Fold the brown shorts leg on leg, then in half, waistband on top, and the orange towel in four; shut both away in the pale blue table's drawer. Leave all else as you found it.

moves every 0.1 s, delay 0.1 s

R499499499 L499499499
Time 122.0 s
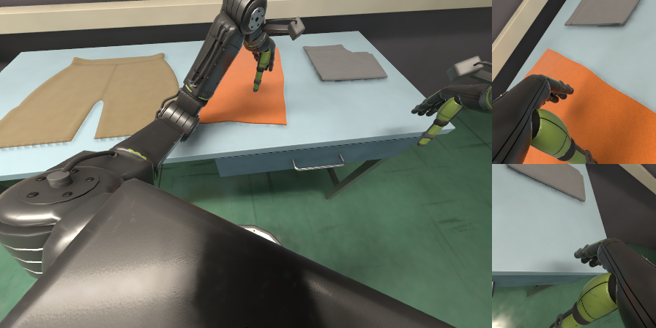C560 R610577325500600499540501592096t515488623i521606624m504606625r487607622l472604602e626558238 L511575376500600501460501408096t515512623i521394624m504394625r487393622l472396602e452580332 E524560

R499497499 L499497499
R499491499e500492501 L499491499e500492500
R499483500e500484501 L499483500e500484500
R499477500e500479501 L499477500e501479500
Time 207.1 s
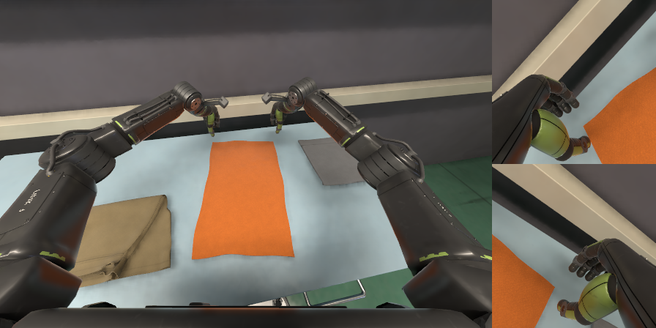C549 R531603396495600499485500599044t515518624i521576625m504577625r488577622l472579609e578567309 L465603393505600501487501401044t515483625i521424625m504424625r487423622l472421610e413560307 E500549

hold
hold
hold
hold
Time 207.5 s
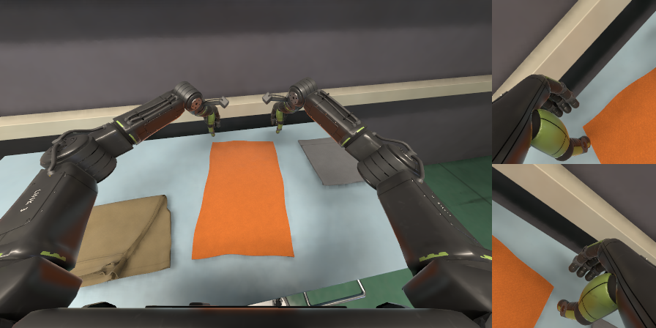C549 R531603396495600499485501599044t515518624i521576625m504577625r488577622l472579609e577567309 L465603393505600500487501401044t515483625i521424625m504424625r487423622l472421610e412560307 E500549

hold
R497504501500501500500 L499504502500499500500
R493510503500502501500 L498509505499497499500
R490516504499503501500 L498515507499496499500
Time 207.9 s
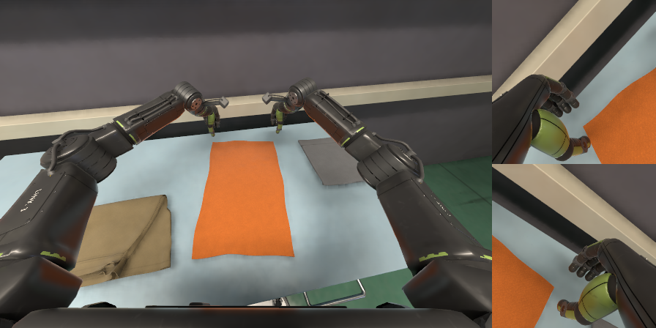C549 R530605397495600499487501599044t515518624i521576625m504577625r488577622l472579609e575568309 L465605394505600500488501401044t515483625i521424625m504424625r487423622l472421610e414561308 E500549

R489520504500503501500 L498519508499496499500
R491522503500503501500 L498522507499496499500
R493523502500502501500 L498522504
R496523501 L499522501500499500500
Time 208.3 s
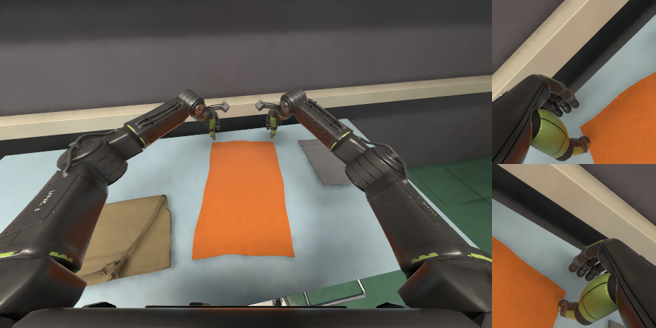C549 R526614399493600498491502600044t515518624i521576625m504577625r488577622l472579609e570572309 L464614397507600498494499400044t515483625i521424625m504424625r487423622l472421610e418565308 E500549

R499523499 L500521500
R501520498 L500518499
R501513499 L501512498
R500506499 L500506498
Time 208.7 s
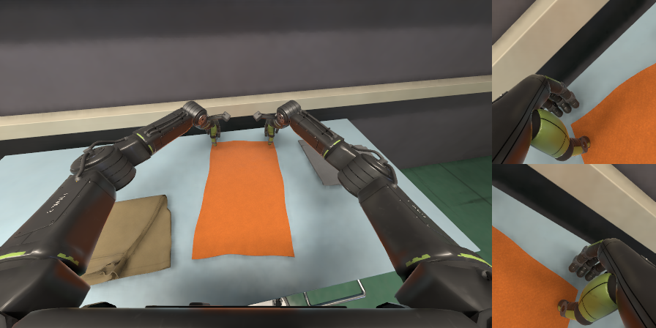C549 R525623399493600498491501600044t515518624i521576625m504577625r488577622l472579609e569575308 L464622398507600498494499400044t515483625i521424625m504424625r487423622l472421610e419569308 E500549

R500501498
hold
hold
hold
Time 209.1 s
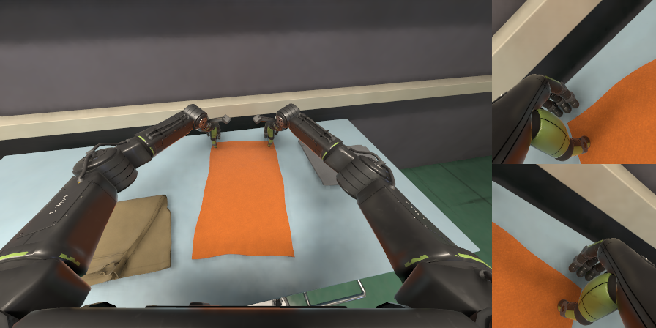C549 R525625399493600498491501600044t515518624i521576625m504577625r488577622l472579609e568576308 L464624398507600498494499400044t515483625i521424625m504424625r487423622l472421610e420570308 E500549

hold
R500498499
L501498498
hold
R500498498 L500498499
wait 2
L500499498
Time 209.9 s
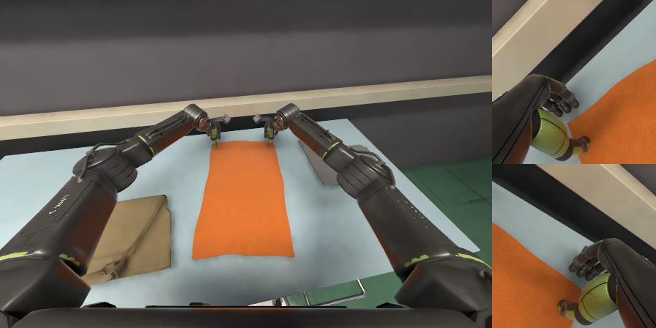C549 R525625399493600498491501600044t515518624i521576625m504577625r488577622l472579609e568576308 L464624398507600498494499400044t515483625i521424625m504424625r487423622l472421610e420569308 E500549

R500501499 L500501498
R500502499 L500502498
R500502498 L501502499
R500502498 L501502499
R500502498 L501503498
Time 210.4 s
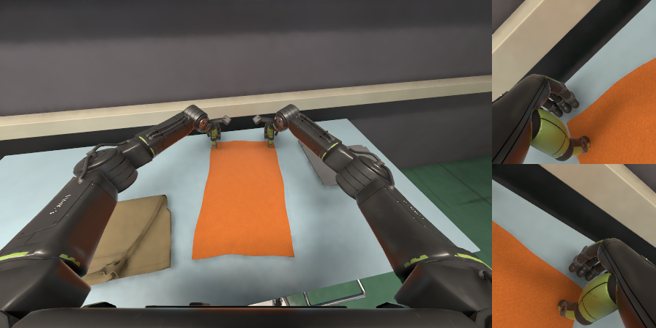C549 R525626399493600498491501600044t515518624i521576625m504577625r488577622l472579609e568577308 L464625398507600498494499400044t515483625i521424625m504424625r487423622l472421610e420570308 E500549

R500502499 L500502498
R500502499 L500502498
R500502498 L500502499
R500502498 L500503499
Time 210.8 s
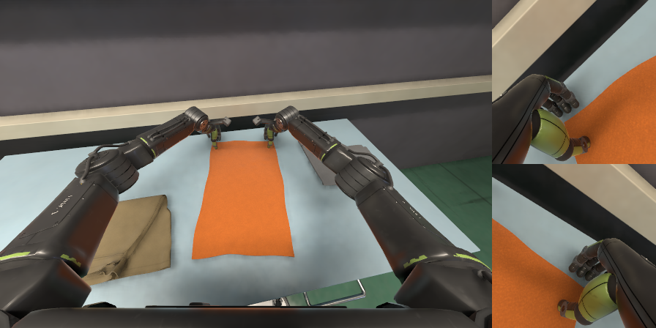C549 R525627399493600498491501600044t515518624i521576625m504577625r488577622l472579609e567577308 L464626398507600498494499400044t515483625i521424625m504424625r487423622l472421610e420571308 E500549

R500502499 L500503498
R500503499
R500503499
L500503499
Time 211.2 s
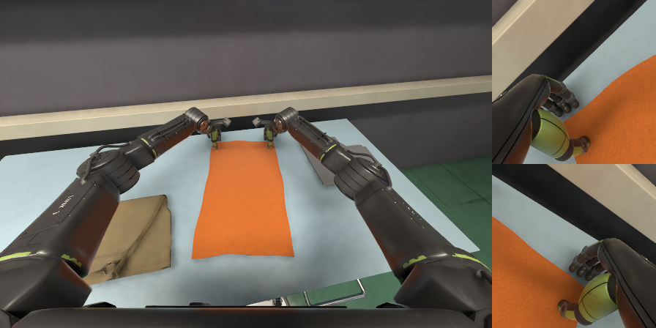C549 R525628399493600498491501600044t515518624i521576625m504577625r488577622l472579609e567577309 L464627398507600498494499400044t515483624i521424625m504424625r487423622l472421610e421571308 E500549

hold
hold
R500503498t500499500 Lt501500500
hold
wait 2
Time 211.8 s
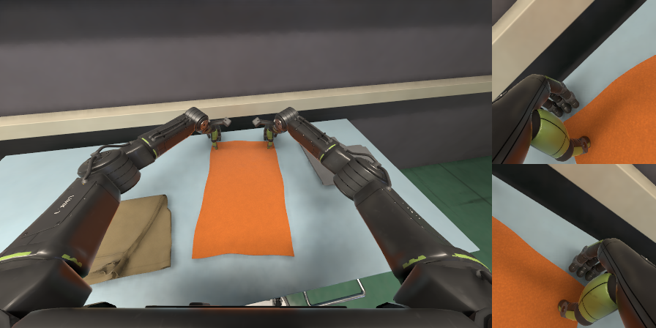C549 R524628399493600498491501600044t515518624i521576625m504577625r488577622l472579609e567577309 L464627398507600498494499400044t515483624i521424625m504424625r487423622l472421610e421571308 E500549

Rt501504500i500496500m500495500r500495500l500495500 Lt500495500i500504500m500505500r500506500l500503500
hold
Ri500496500m500495500r500495500l500495500 Li500504500m500505500r500506500l500503500
Rt500504500i500496500m500495500r500495500l500495500 L500504499t500495500i500504500m500505500r500506500l500503500
Rm500495500r500495500l500495500 Lt500495500i500504500m500505500r500506500l500503500
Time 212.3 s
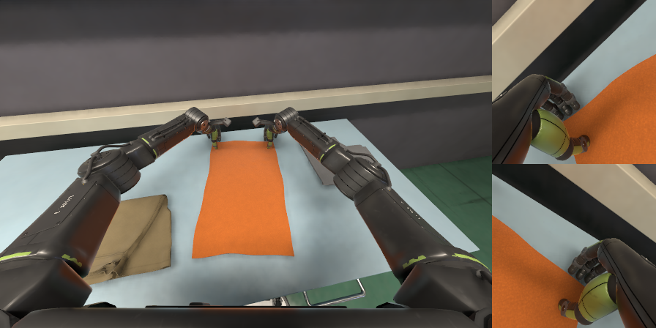C549 R524628399493600498491501600037t515519624i521571625m504570625r488570622l472572609e567577309 L464627399507600498494499400037t515481625i521429625m504430625r487431622l472425610e421571309 E500549

R500504500t500499500i500496500m500495500r500495500l500495500 Lt500499500i500504500m500505500r500506500l500504500
Ri500496500m500495500r500495500l500495500 Li500504500m500505500r500506500l500504500
Rm500495500r500495500l500495500 L500504499i500504500m500505500r500506500l500504500
Ri500496500m500495500r500495500l500495500 Li500504500m500505500r500506500l500506500
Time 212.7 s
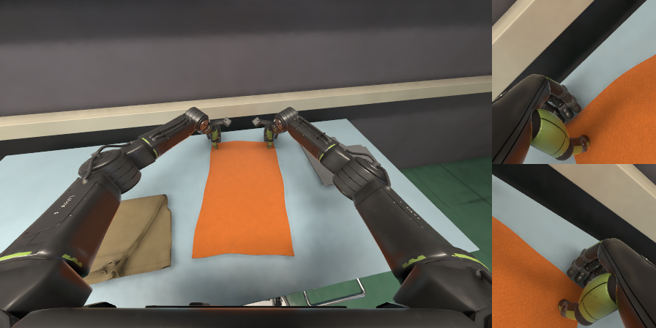C549 R524628400493600498491501600032t515518624i521566625m504564625r488564622l472566609e566577309 L464627399507600498494499400031t515482624i521434625m504436625r487439622l472430610e421571309 E500549

Ri500496500m500495500r500495500l500495500 Li500504500m500505500r500506500l500506500
R501503498m500495500r500495500l500495500 Li500504500m500505500r500506500l501506500
Ri500496500m500495500r500495500l501495500 Li500504500m500505500r500506500l501507500
Rm500495500r500495500l501495500 Li500504500m500505500r500506499l500506500
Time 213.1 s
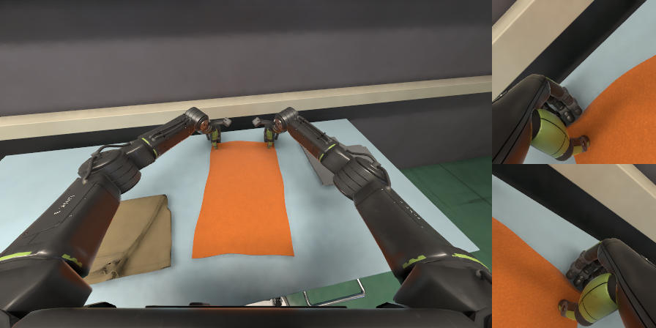C549 R525628399493600498491501600027t515518624i521562625m504558625r488558622l472560609e566577309 L464627398507600498494499400027t515482624i521438625m504442625r487445622l472437610e421571308 E500549

R500504499i500496501m500495500r500495500l500495500 Li500505500m500505500r500506499l500506499
Ri500496500m500495499r500495500l500495500 Li500505500m500505500r500505500l500506499
Ri500495500m500494500r500495500l500495500 Li500505500m500505500l500506500
Ri500494500m500495500r500494500l500495500 Li500505500m500505500
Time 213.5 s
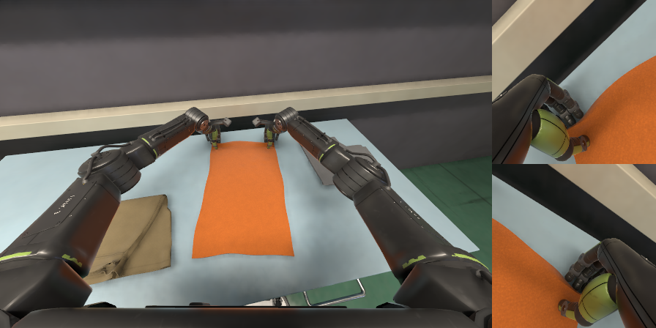C549 R524628400493600498491501600022t515518624i521558626m504552625r488552622l472554609e566577309 L464627398507600498494499400021t515481624i521444625m504448625r487452622l472445609e421571309 E500549

Ri500495500m500495500l500496500 Li500505500m500505500l500505500
Ri500494500 Li500506500
Ri500494499 Li500506499
Rt500505500 Lt501490499i500502499m500501499
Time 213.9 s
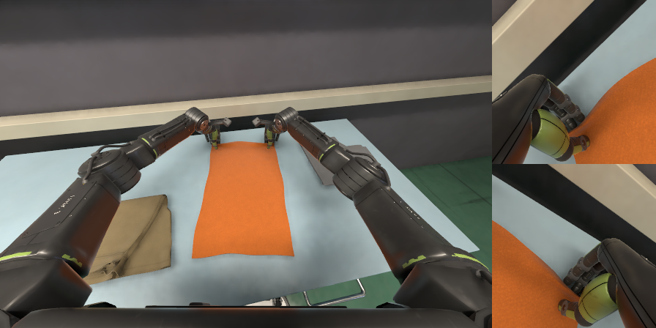C549 R524628400493600498491501600016t515518624i521551626m504547625r488547622l472549609e566577309 L464627399507600498494499400015t515481624i521450626m504453626r487453622l472450609e421571308 E500549

Rt501511500m500499500 Lt501485499i500503499m500502499
Rt501515499i499496499m500498499 Lt501482498i500503499m500503499
Rt502523495i499492496m501496497 Lt502478495i499508497m501504498
R501503499t503533488i498484492m501493495 Lt503467488i498516492m501508495
